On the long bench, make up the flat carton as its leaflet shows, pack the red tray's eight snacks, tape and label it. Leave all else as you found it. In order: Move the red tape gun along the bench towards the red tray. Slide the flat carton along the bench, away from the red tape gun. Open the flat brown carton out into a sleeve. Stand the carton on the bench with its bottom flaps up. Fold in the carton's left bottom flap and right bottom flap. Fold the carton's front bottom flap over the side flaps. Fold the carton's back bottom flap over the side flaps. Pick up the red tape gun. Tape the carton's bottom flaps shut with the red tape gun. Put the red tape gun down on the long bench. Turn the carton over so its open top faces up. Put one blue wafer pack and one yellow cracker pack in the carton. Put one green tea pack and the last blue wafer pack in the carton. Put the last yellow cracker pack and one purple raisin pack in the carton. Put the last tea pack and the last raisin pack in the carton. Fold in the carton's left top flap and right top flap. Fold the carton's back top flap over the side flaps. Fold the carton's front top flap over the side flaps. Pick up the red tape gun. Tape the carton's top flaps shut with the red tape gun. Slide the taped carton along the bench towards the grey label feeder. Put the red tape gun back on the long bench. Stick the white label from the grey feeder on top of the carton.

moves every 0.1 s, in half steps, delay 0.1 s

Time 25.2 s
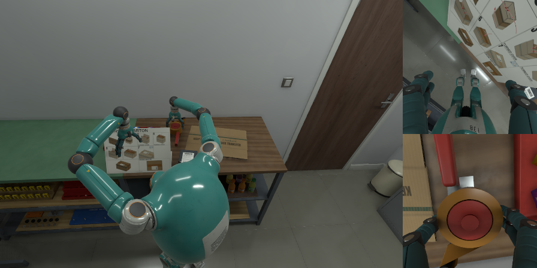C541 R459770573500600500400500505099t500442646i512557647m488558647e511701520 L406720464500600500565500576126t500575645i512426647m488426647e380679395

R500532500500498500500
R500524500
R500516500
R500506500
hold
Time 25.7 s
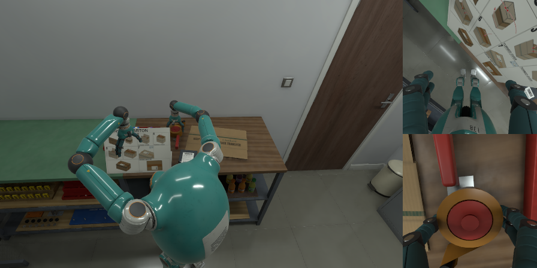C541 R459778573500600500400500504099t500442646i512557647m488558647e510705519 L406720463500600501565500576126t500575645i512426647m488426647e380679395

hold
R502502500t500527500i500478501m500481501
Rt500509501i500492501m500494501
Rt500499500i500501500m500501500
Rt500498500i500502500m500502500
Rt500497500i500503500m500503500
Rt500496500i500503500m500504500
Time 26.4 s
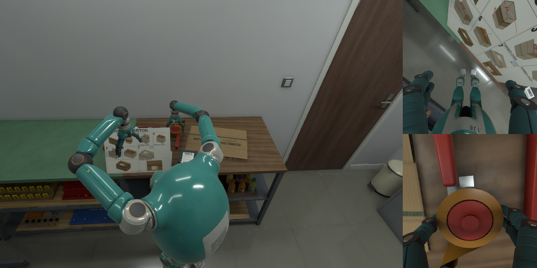C541 R459778573500600500400500504104t500439646i512560647m488560647e510706519 L406720463500600500565500576126t500575645i512426647m488426647e380679395

Rt500488499i500511500m500511500
Rt500490501i500512500m500511500
Ri500509500
Rt500496500
Ri500501500
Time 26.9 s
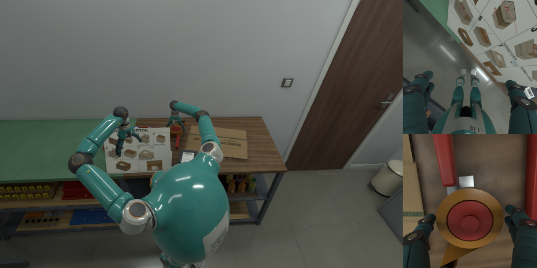C541 R459778573500600500400500504126t500427646i512573647m488573647e510706519 L406720463500600500566500576126t500575645i512426647m488426647e380679395

hold
hold
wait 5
L498500496
L490498481e490488479
R500496500 L480494462e481478458
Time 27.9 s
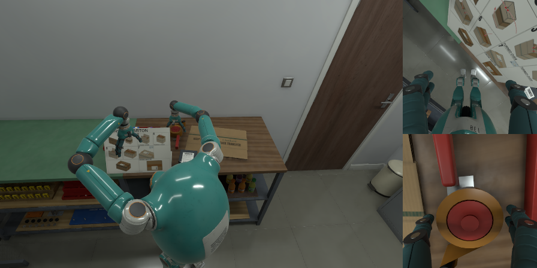C541 R459778573500600500400500504126t500424646i512574647m488574647e510706519 L406720463500600501566500576126t500575645i512426647m488426647e380679395

R500480500 L467490441e471482439
R498462500 L459490428
R500444498500498500500 L455492421
R500426496500496502500 L452488417
R496410484501492508500e530448501 L452488415
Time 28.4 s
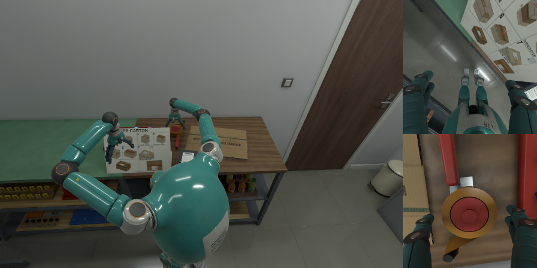C541 R459770573500600500400500504126t500424646i512574647m488574647e511702520 L397718447500600501565499576126t500575645i512426647m488426647e372676378

R495404470501486512500 L454488417
R493410460500480516500 L459490426
R491424455500476520500 L464492436
R491434457500478520500 L470494447
R491442461500480518500 L477494456
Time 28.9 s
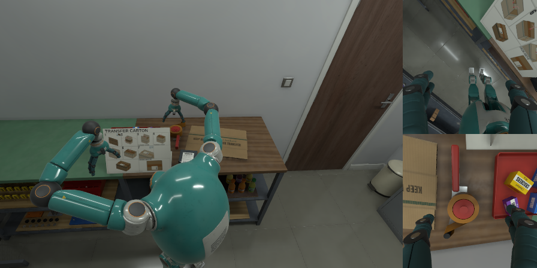C541 R457746564487599500401487488126t500424646i512574647m488574647e524690519 L385715425500600501565499576126t500575645i512426647m488426647e367676355

R492452469500484514500 L482494468
R493464477499488510500 L485496478
R497482488 L493498489
R500494498500498502500
hold
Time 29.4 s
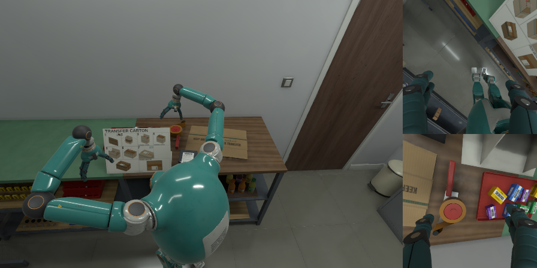C541 R455735557476597498406477476126t500424646i512574647m488574647e532686517 L380714417500600501565500576126t500575645i512426647m488426647e367677346

hold
hold
B498497496
B494492488
B489486479
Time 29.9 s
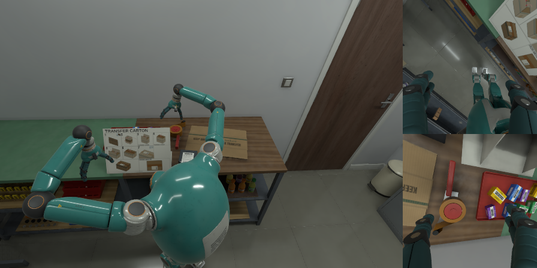C541 R456735557476597498406476476126t500424646i512574647m488574647e533686517 L380714418500600501566500575126t500575645i512426647m488426647e367677347

B485481472
L506498501 B481476465
B478472459
B476470454
B474468451
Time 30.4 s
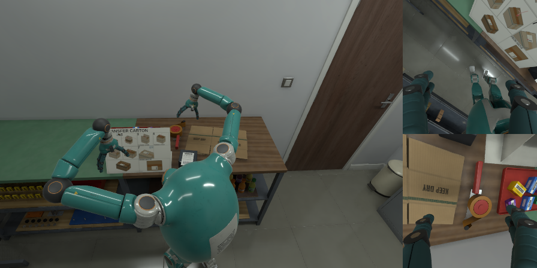C541 R490735562476597501404476487126t500424646i512574647m488574647e561686514 L398714432500600501574500567126t500575645i512426647m488426647e377677364

B472467449
B472466449
B473467450
B475469452
B476471455
